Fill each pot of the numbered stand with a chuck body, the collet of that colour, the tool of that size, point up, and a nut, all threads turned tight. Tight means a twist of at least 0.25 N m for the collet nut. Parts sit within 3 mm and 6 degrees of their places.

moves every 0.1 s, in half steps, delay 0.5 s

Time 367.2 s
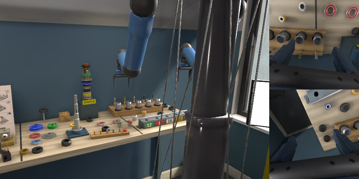C513 R591572634500600500404500473094e604539559 L480584608500600500404500472094e497538531

hold
L503496487
L505494468
L510492440
L515492410
L518498395
L518506395
L519514397
L518522395
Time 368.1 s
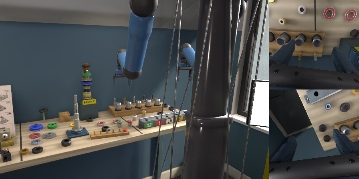C513 R591573634500600500404500472094e604539559 L481583603500600500404500472094e498540528

L518522393
L518516393
L520506393
L519500391
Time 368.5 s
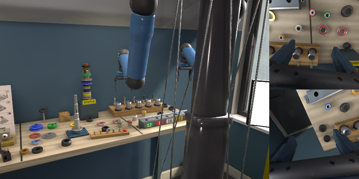C513 R591572634500600500404500472094e604539559 L485583581500600501404500472094e501549510

L519494391
L519486391
L518480395
L517476399
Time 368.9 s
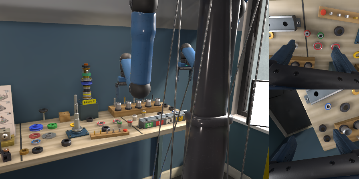C513 R591573634500600500404500472094e604539559 L489587558500600500404500472094e507553487

L516480406
L515492416
L511502436
L508504455
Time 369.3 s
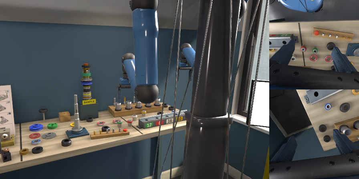C513 R591572634500600500404500472094e604539559 L493585534500600501404500472094e513552463

L504504474
hold
hold
L500500500
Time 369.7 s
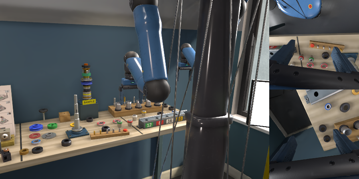C513 R591572634500600500404500472094e604539559 L497581514500600500404500472094e521544443

hold
B503504504
B509513514
L496500501 B518524527
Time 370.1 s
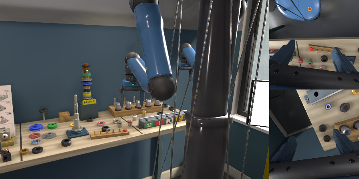C513 R592572634500600500404500473094e604539559 L498582510500600500404500472094e525540436

R488500503 B524534537
B528540542
B528540542
B525535537
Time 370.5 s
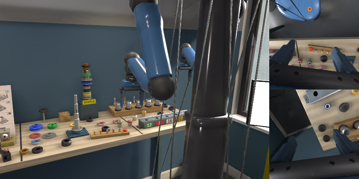C513 R589572635500600500404500472094e603539560 L497582509500600500404500472094e524540436

B518525528
B509513515
hold
hold
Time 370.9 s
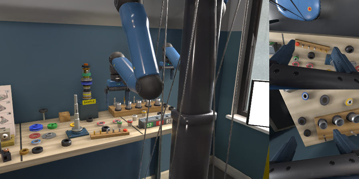C513 R553573642500600500408500461094e579539568 L475582507500600500408500461094e513540437

hold
hold
hold
hold
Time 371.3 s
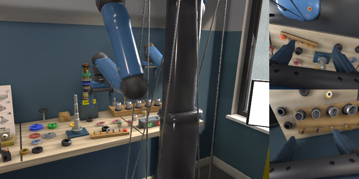C513 R528572645501600500411501454094e556539574 L460583504501600500411501454094e502540438

hold
hold
hold
hold
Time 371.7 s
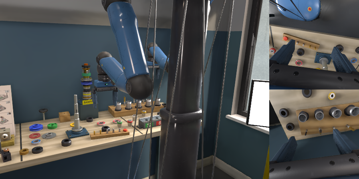C513 R532572644499600500411500455094e558539573 L464582504500600500411500455094e503540438

R499504494500492500462
R492508485500484500500
R491514480500478500500
R494524477500472500500
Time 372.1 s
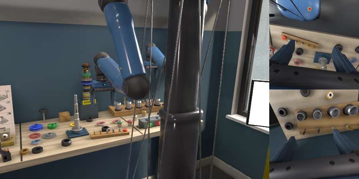C513 R530572645500600500411500454094e557539573 L462582504500600500411500454094e503540438

R497534478500466500500
R499540486500464500500
R500544490500466500500
R498546492500466500500
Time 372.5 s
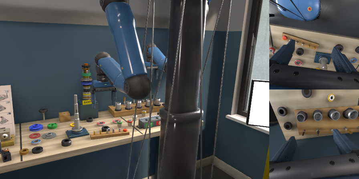C513 R530574643500600500415500448093e557540572 L462582504500600500411500455094e503540438

R499546494500466500500
R499544494500466500500
R499542494500466500500
R499544496500464500500
